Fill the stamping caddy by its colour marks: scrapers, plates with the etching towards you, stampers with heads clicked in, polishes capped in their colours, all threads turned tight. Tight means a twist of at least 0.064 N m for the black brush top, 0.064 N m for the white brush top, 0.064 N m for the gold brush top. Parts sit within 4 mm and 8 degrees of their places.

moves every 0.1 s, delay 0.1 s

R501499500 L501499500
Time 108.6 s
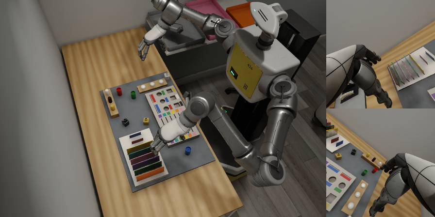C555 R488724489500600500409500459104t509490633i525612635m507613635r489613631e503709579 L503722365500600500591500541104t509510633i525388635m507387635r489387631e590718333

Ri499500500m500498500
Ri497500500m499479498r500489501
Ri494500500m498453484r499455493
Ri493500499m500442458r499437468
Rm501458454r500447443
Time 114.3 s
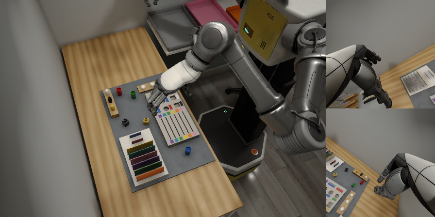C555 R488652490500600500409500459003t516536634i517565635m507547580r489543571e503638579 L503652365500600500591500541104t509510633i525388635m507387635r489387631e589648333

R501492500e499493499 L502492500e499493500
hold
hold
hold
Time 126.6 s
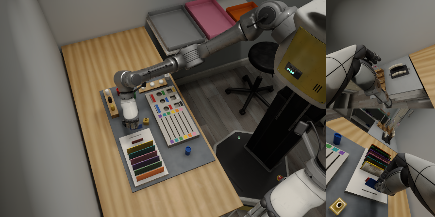C555 R467759408501600492512491401000t517544634i518556635m507547576r489543567e535714474 L554649285500600500582500558104t509510633i525388635m507387635r489387631e646644270

R524495535499540500500t501511496m500500497r500501497
R525499537499542500500t501511496m500500497r500501497e561535523
R525500536500542500500t501510497m500500497r500501497e563534509
R524500535500542500500t501510497m500500497r500501497e561531497
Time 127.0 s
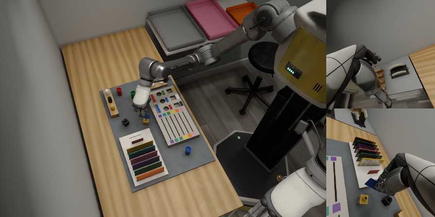C555 R477756422496600491456490411000t518544634i519557636m507547572r489544563e558728490 L554649286500600500582500558104t509510633i525388635m507387635r489387631e646645270

R524500535500542500500t501510497m500500497e559527487
R523500534501540500500t501511496m500501498r500501498
R520501530501536500500
R515502521501526500500
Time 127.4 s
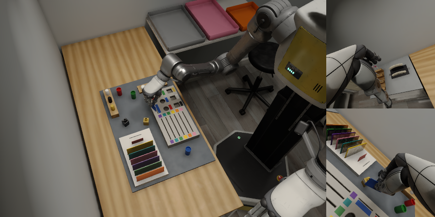C555 R486756437492600494414490450000t518544634i519557636m507548568r489546560e583740486 L554649285500600500582500558104t509510633i525388635m507387635r489387631e646645270

R509504513501515500500
R504512506501507500500e508501500
R502519502e504498511
R501519502e502498510
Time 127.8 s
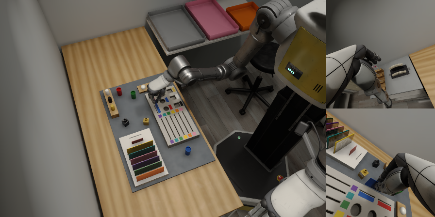C555 R489759441491600496406490469000t518544634i519557636m507548568r489546560e593743482 L554649285500600500582500558104t509510633i525388635m507387635r489387631e646645270

R501514502
R501507500
hold
hold
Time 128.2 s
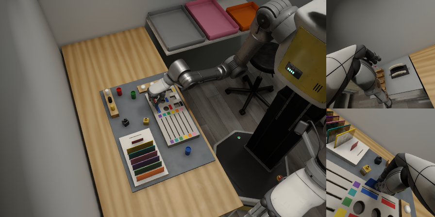C555 R489765441491600497406491469000t518544634i519557636m507548568r489546560e594742484 L554649285500600500582500558104t509510633i525388635m507387635r489387631e646645270

hold
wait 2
R501501502500502500500
R502504503500504500500
R502505503
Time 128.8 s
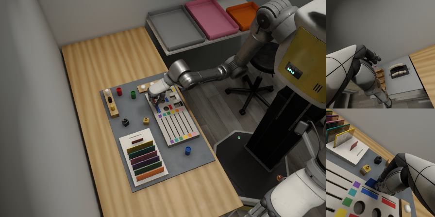C555 R490765442491600497405491470000t518544634i519557636m507548568r489546560e595742484 L554649285500600500582500558104t509510633i525388635m507387635r489387631e646645270

R501506502
R501505501
R501504501
R501503500
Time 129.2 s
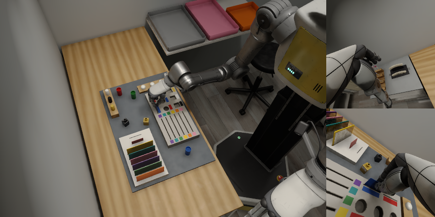C555 R490768442491600497404491472000t518544634i519557636m507548568r489546560e596743483 L554649285500600500582500558104t509510633i525388635m507387635r489387631e646645270

R501503500
R501503501
R501503501
hold
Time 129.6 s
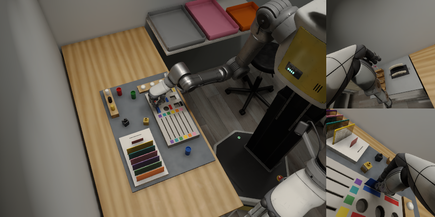C555 R490769442491600497405491472000t518545634i519557636m507548568r489546560e597743483 L554649285500600500582500558104t509510633i525388635m507387635r489387631e646645270

hold
hold
R500503501t501505498i500494498
R500507501t500501500i500499500
R501507500t500499500i500501500e500499503
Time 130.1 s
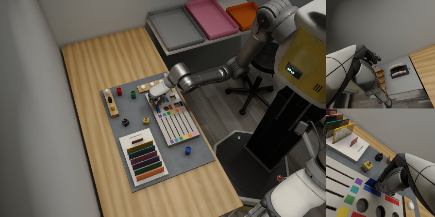C555 R490770442491600497404491472000t518544634i518557636m507548568r489546560e597743483 L554649285500600500582500558104t509510633i525388635m507387635r489387631e646645270

R501505500e498498507
R501503501t500499500i500501500e498499505
Ri500501500
R501496500t499495500i500505500m500500501r500500501
